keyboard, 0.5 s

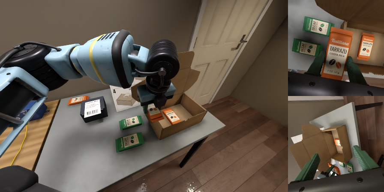R 359 159 142, -26 71 65, 24 70 -67, 80. L 33 280 267, -5 98 22, 94 -3 33, 48. Base. Camera 446, 0 63 78, 100 0 0

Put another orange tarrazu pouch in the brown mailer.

L> d96 f44 w56 i1 q3 j2 x5
